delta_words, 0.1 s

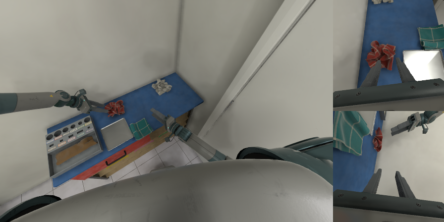R -87 678 408, -75 9 65, -7 -100 6, 46. L -442 704 457, 40 86 33, 64 -1 -76, 49. Base. Head -12 58. Camera 1608, 0 85 53, 100 0 0

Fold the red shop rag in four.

R right 4 up 2 near 3 tipaway 8 cw 1 tipright 3 L left 1 down 8 near 1 tipnear 1 cw 1 tipleft 1 B500500500
